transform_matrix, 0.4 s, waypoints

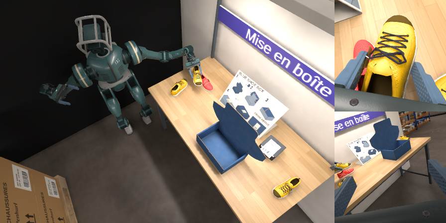R 267 -309 379, 70 71 -7, 71 -70 -5, 110. L 396 585 139, 68 -6 -73, -37 -89 -27, 68. Base. Camera 1279 -45 1352, -50 18 -85, 48 87 -10
right matrix: 0.087 0.708 0.701 0.267 0.013 -0.704 0.710 -0.309 0.996 -0.053 -0.070 0.379; gripper: 0.110
left matrix: 0.630 -0.366 0.684 0.396 -0.454 -0.889 -0.058 0.585 0.630 -0.274 -0.727 0.139; gripper: 0.068
base: 0.000 0.000 0.000

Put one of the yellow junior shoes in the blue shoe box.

left matrix: 0.481 -0.604 0.636 0.422 -0.606 -0.753 -0.257 0.438 0.634 -0.262 -0.728 0.164; gripper: 0.058
